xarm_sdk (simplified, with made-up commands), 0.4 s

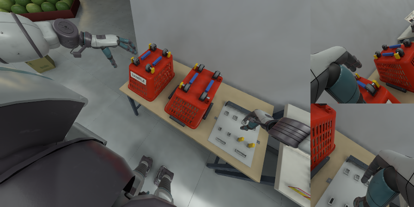R 532 -352 211, 0 0 -100, 99 -17 0, 24, tips 21 27 153, 22 89 155, 9 54 93. L 481 430 417, 31 -29 -91, -68 60 -42, 119, tips 21 14 152, 30 -130 154, 6 -130 154. Base. Camera 106 31 810, 43 23 -87, 47 -88 0
right.set_servo_cartesian([532.0, -352.0, 211.3, 179.9, -0.2, 80.4])
right.set_gripper_position(175)
right.move_thumb(21.4, 26.7, 153.3)
right.move_index(22.1, 89.2, 154.8)
right.move_middle(8.6, 53.8, 92.9)
left.set_servo_cartesian([481.0, 429.8, 417.2, -154.9, -0.7, -131.8])
left.set_gripper_position(850)
left.move_thumb(21.3, 13.6, 151.9)
left.move_index(29.9, -129.6, 153.6)
left.move_middle(5.8, -130.1, 154.5)
base.move(0.0, 0.0, 0.0)

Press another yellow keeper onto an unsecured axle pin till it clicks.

right.set_servo_cartesian([525.4, -416.7, 138.0, 180.1, -0.3, 80.9])
right.set_gripper_position(173)
right.move_thumb(21.2, 26.7, 153.5)
right.move_index(21.8, 89.4, 154.8)
right.move_middle(8.6, 53.8, 93.0)
left.set_servo_cartesian([481.2, 429.8, 417.0, -154.9, -0.7, -131.8])
left.move_middle(5.7, -130.1, 154.5)
